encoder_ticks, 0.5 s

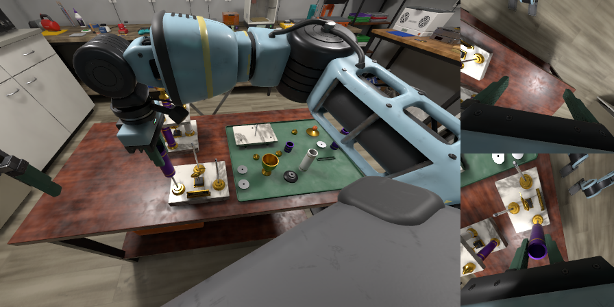R joints 134 9 -93 85 102 -90 7, 509 14 209, 0 0 -100, -93 37 0, 31. L joints 129 54 -79 110 -80 104 -122, 477 265 246, 0 0 -100, 0 100 0, 110. Torso joints 329. Base. Head -26 49. Camera 209 -34 506, 59 -28 -76, -44 -90 0
3577,2151,992,3012,3206,1019,2132,31,3520,2657,1148,3303,1137,3231,665,110,329,0,0,2048,1754,2608

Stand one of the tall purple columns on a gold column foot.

3498,2153,935,3034,3132,1099,2147,25,3520,2657,1149,3303,1138,3232,665,110,329,0,0,2048,1754,2608
